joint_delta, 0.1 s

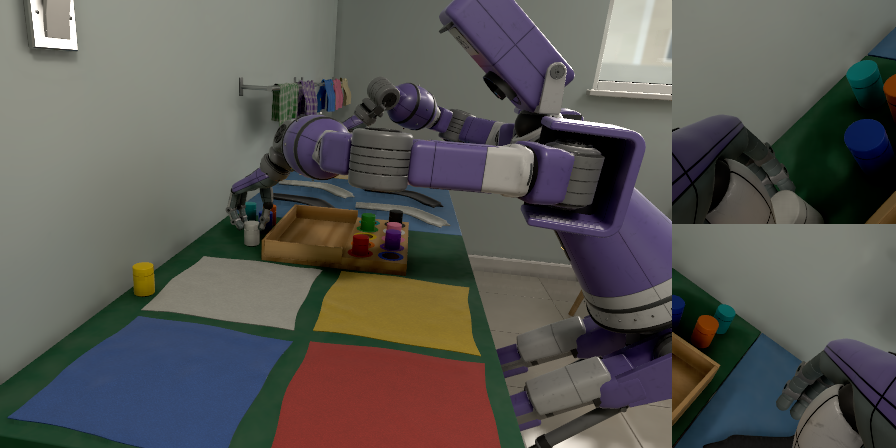R joints 125 61 -70 109 70 -80 41, 580 -240 143, 0 0 -100, 99 10 0, 50, tips 15 14 124, 21 79 126, 4 79 125, -12 80 122. L joints 131 26 -95 77 66 -61 50, 699 70 50, 0 0 -100, -99 14 0, 27, tips 16 -26 124, 21 -68 125, 4 -68 125, -12 -63 122. Torso joints 237. Base. Camera 288 1063 385, 21 -93 -29, -97 -23 6

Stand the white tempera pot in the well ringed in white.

R500500500501500500500499t500500500i500500500m500500500r500500500 L512500508500511486492485t501487497i499509498m500504499r500500500
